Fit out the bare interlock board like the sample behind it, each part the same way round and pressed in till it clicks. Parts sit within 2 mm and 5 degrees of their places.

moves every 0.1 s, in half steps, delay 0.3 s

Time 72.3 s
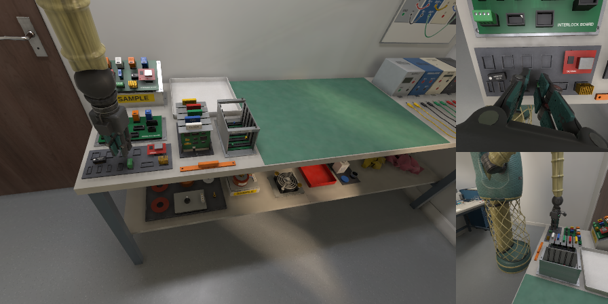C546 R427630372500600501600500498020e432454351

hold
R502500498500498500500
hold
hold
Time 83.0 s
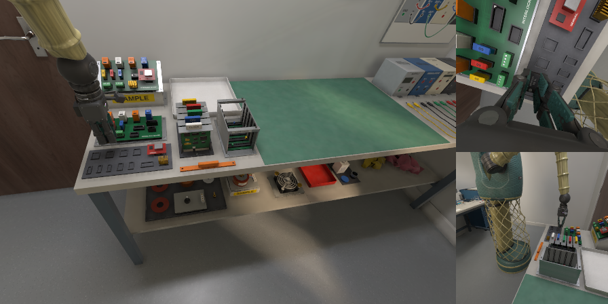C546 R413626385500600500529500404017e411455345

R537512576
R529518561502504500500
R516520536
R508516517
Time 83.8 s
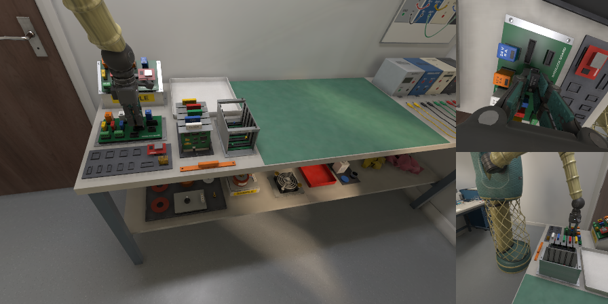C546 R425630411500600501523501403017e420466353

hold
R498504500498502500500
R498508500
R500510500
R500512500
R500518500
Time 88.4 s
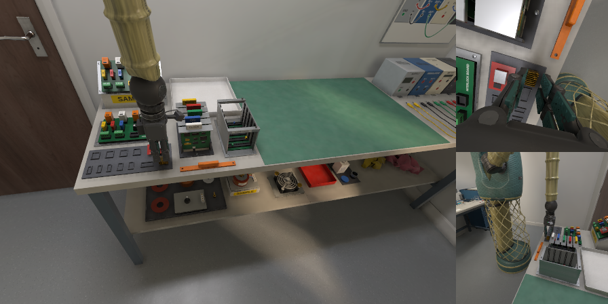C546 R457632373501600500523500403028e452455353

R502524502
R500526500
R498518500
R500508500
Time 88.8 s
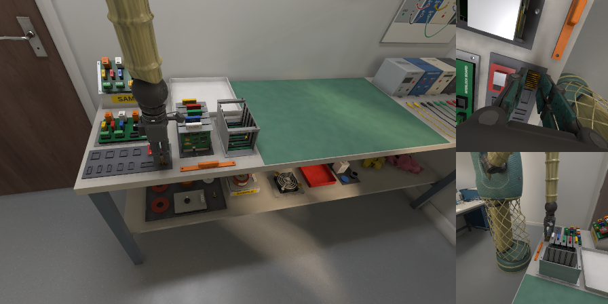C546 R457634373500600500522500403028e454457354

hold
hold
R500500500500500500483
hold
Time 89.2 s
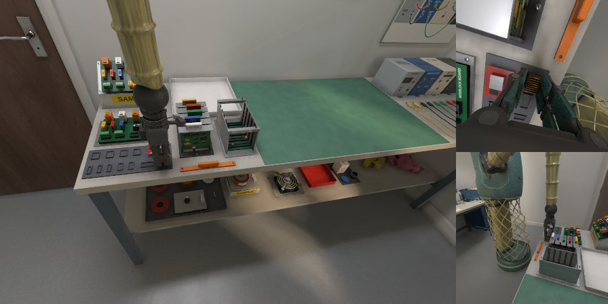C546 R457637373500600500522500403028e454461356

hold
hold
hold
hold
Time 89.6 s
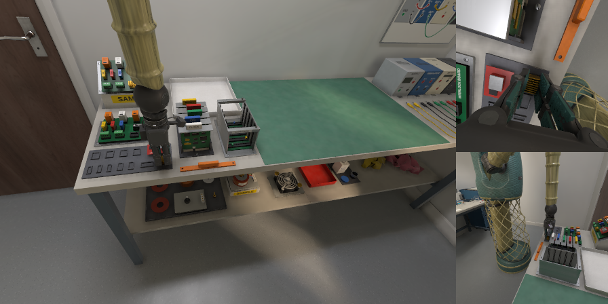C546 R457637373500600500522500403021e455461356

R498488500
R493474505
R474462521
R452460540
R432466558
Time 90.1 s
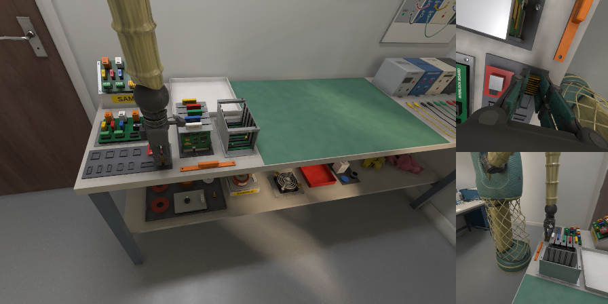C546 R457637374500600500522500403021e454460355

R419476570
R416486574
R420494571500500500500
R427500565
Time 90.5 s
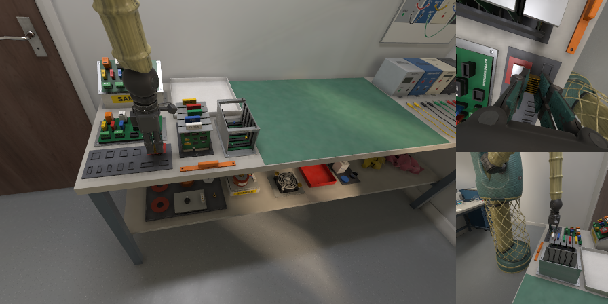C546 R448629381500600500522500403021e443455353

R438506553
R458510535
R476510521
R491508507
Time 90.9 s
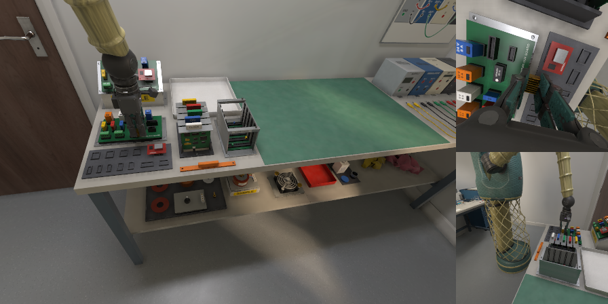C546 R431627396500600499522499403021e425458351

hold
hold
hold
hold
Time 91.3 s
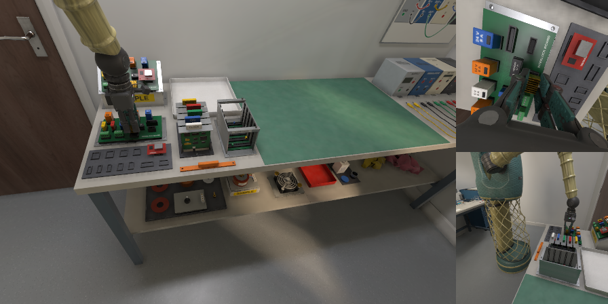C546 R425629402500600500522500403021e420462351

hold
R500504500
R502508500
R502510498500498500500
R500512498
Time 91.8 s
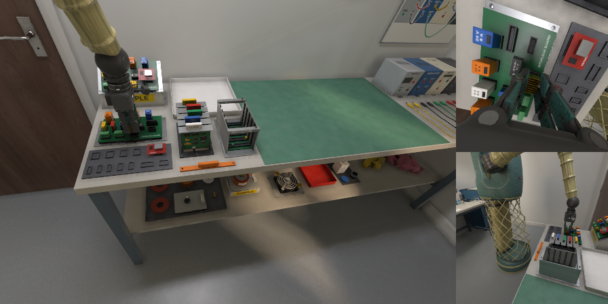C546 R425629402500600500522500403021e420462351

R500516500
R500522500
R500530500
R500536498
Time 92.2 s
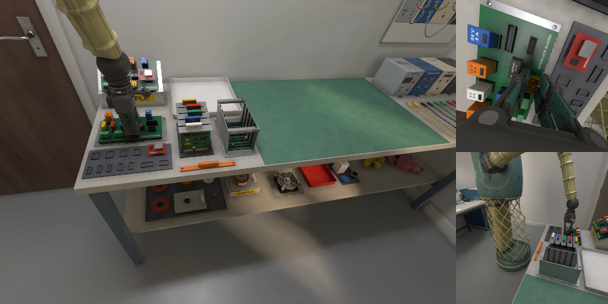C546 R425632401500600500523500403021e420465352

R500540498
R500542500
R500532500
R500518500
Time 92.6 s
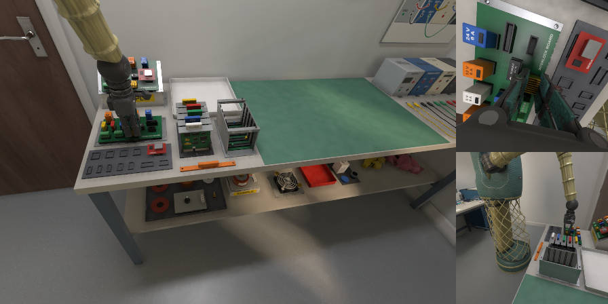C546 R425634401500600501523501403021e420467353

R500506500
R500494500
R500492500
hold
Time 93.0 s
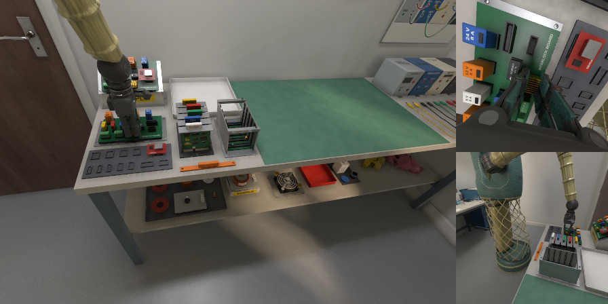C546 R425634401500600500523500403021e420466353

hold
R500492500498500500510
R500492500498500500507
hold
hold
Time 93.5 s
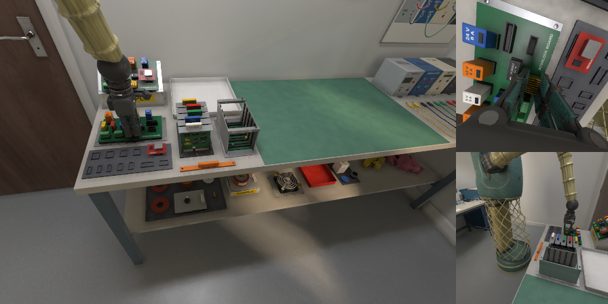C546 R425634401500600500523500403022e420466353

hold
hold
hold
R500488498
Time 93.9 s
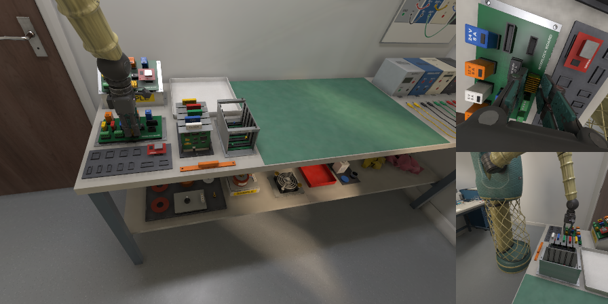C546 R425633402500600500523500403028e420465353

R502476498500500500504
R521472488
R543478475
R570492464
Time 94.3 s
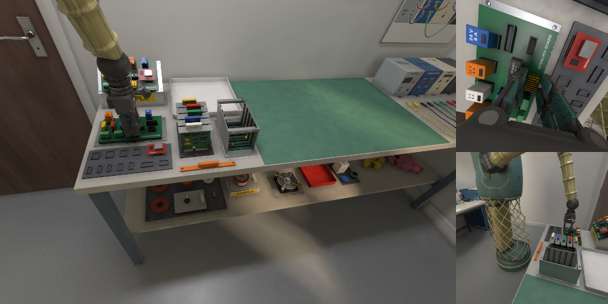C546 R425631401500600500523500403028e420465352

R585506454500502500500
R585514454
R570518460
R549516470500500500500
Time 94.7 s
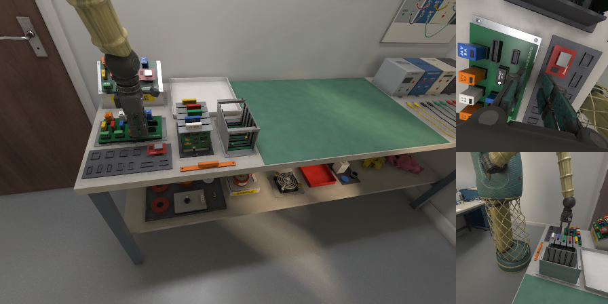C546 R436628395500600500523500403032e427459352

R528512483
R511508495
R502504498
hold
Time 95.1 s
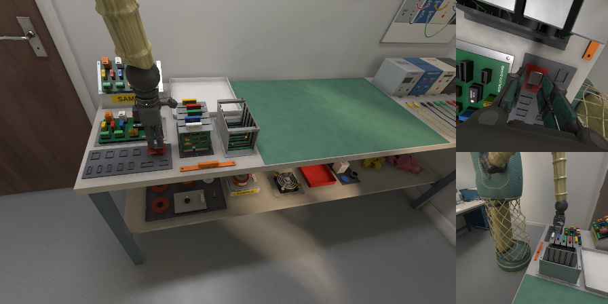C546 R450631388500600500522500403032e442458354

hold
R500498500
hold
hold
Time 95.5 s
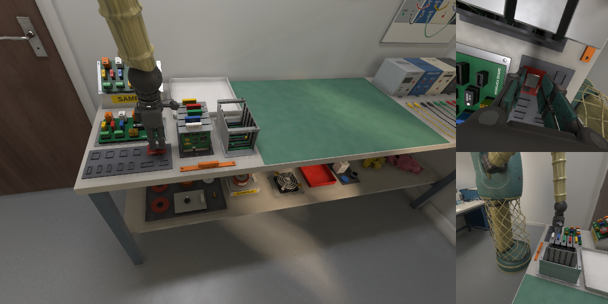C546 R450632388500600500522500403032e444459355

hold
R500506500
R500514500
R500518500
R498518500
R498512498
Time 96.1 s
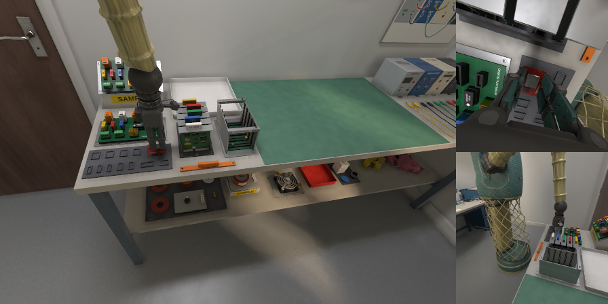C546 R451633388500600500522500403032e444459355

R500506500
R500502500
R500502500
R500500500500500500481
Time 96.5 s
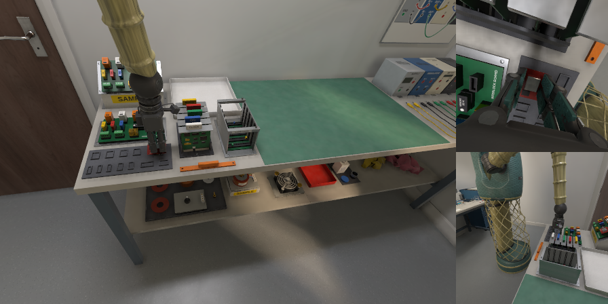C546 R450636388500600500522500403032e444463356

hold
hold
hold
hold
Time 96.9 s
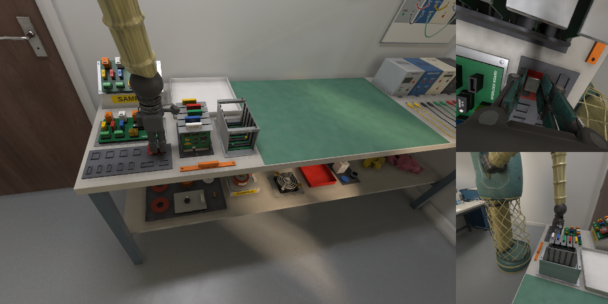C546 R450637388500600500522500403024e444463356

hold
R498486500
R496472504
R487458526
R475454549e470476487
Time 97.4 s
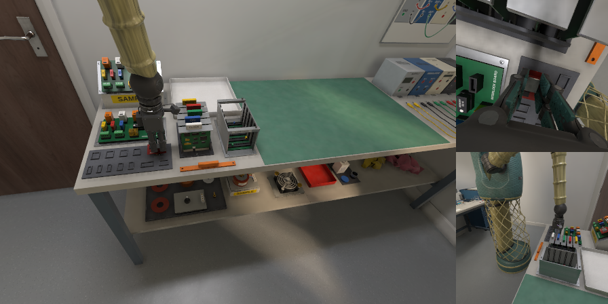C546 R450636388500600500522500403023e444462356

R466460574
R460474589
R461488585498498500500
R468496570500498500500
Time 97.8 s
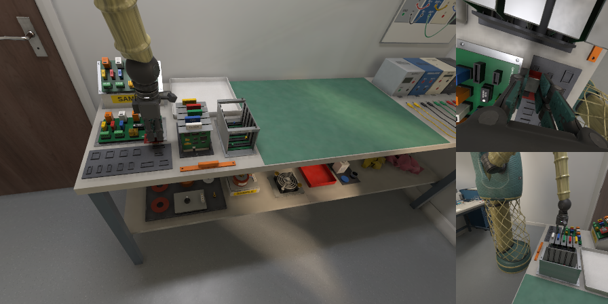C546 R446627398500600500522500403023e438458353

R477502547
R487506528
R495504513
hold
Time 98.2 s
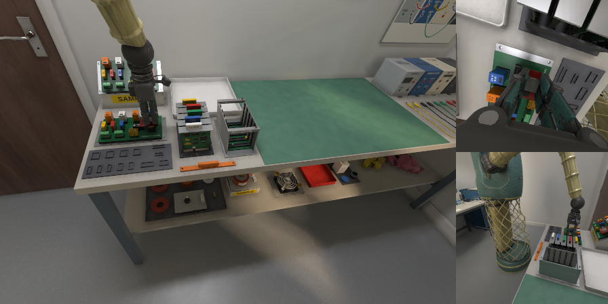C546 R439625412500600499523499403023e431462354

hold
hold
hold
hold
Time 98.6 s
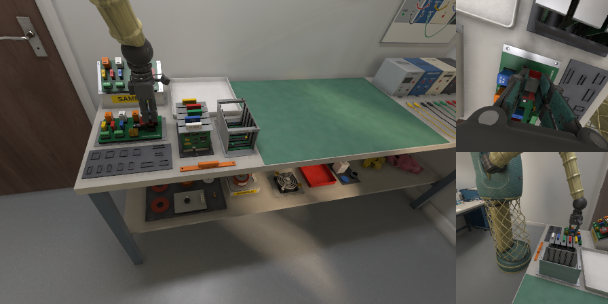C546 R438626414500600499523500403023e430464355

hold
R500502500
R500506502
R502510502
R502512500
R500516498
R498522498
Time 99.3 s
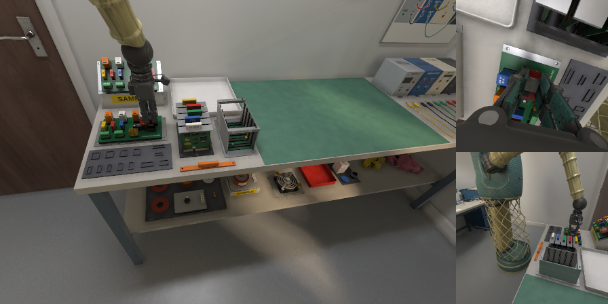C546 R438627415500600499523499403023e430466355

R498530500
R500538500
R500544500
R500546500
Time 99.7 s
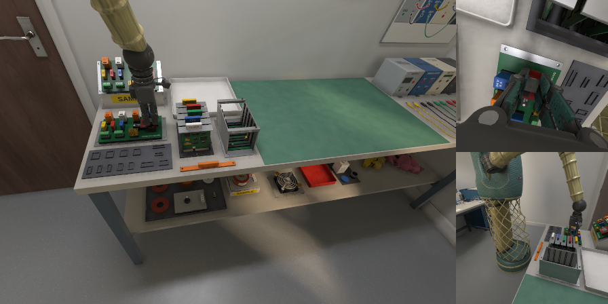C546 R438630415500600499523499403023e431468356

R500534500
R500518500
R500506500
R500496500
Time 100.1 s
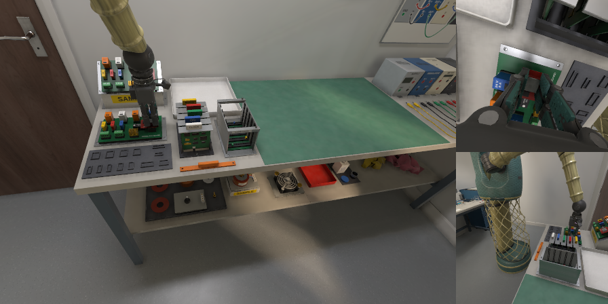C546 R438630414500600500523500403023e431469356

R500492500
hold
hold
R500492500500500500510
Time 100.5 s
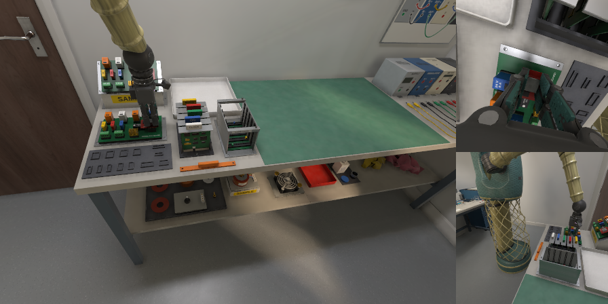C546 R438630414500600500523500403023e430468356

R500492500500500500509
hold
hold
hold
hold
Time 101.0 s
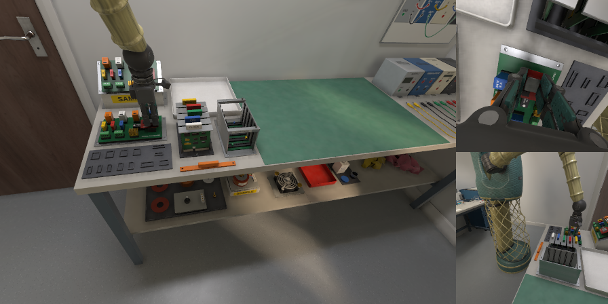C546 R438629415500600500523500403033e430467356

hold
hold
R498490500
R498478500500500500540
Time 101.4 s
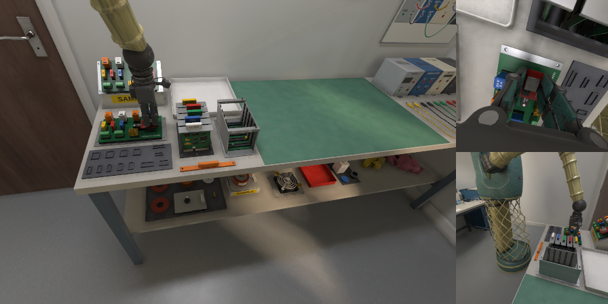C546 R439629415500600500523500403032e430467356

R498454498500500500540
R496434496500500500540
R485418492500500500540
R476414487500500500540
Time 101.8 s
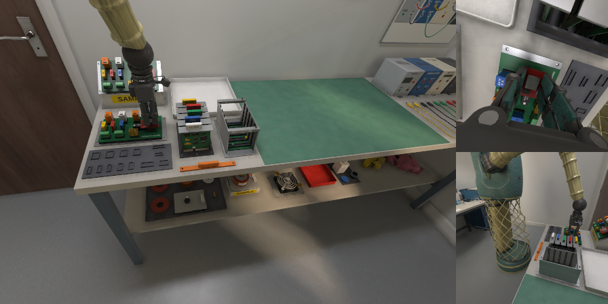C546 R438627415500600500523500403032e430465355

R464418484498500500525
R453426479
R449442478
R453460479500500500500
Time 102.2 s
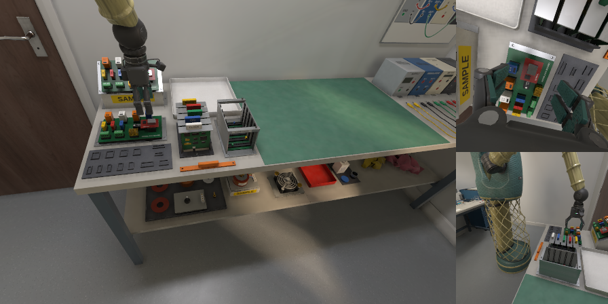C546 R436611413500600500523500403097e427452349

R466478484
R481488490
R491496495
hold
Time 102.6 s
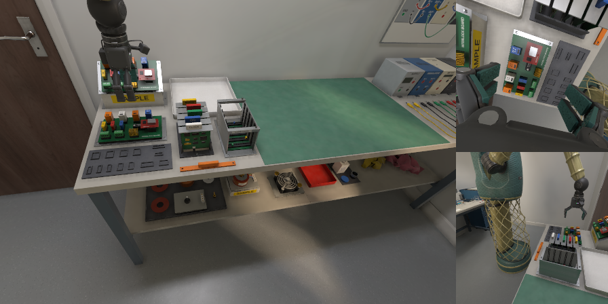C546 R425598408500600500523500403112e419441340

hold
hold
hold
hold
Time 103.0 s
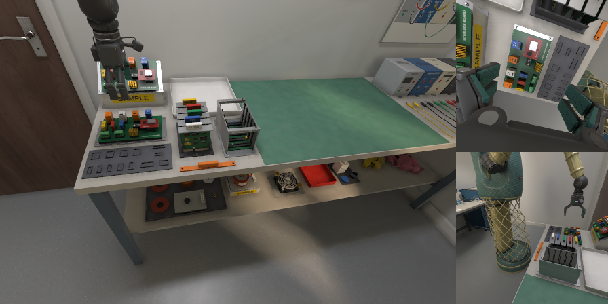C546 R423597407500600500523500403112e418440339

hold
hold
hold
hold
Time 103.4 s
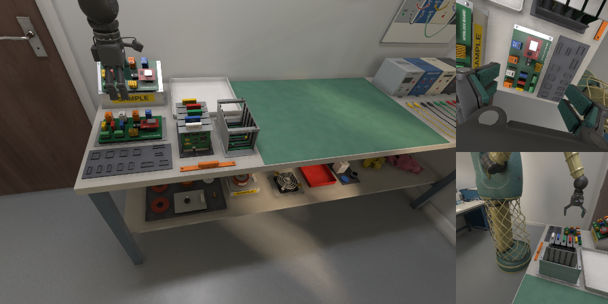C546 R423597407500600500523500403112e418440339

hold
hold
hold
hold
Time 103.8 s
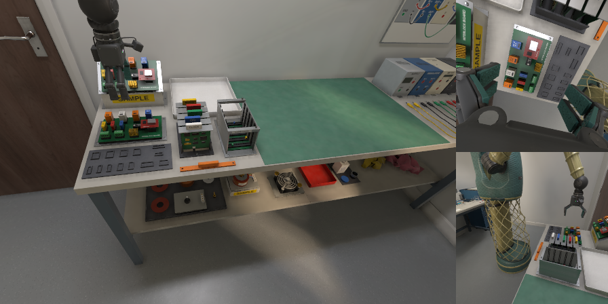C546 R423597407500600500523500403112e418440339

done
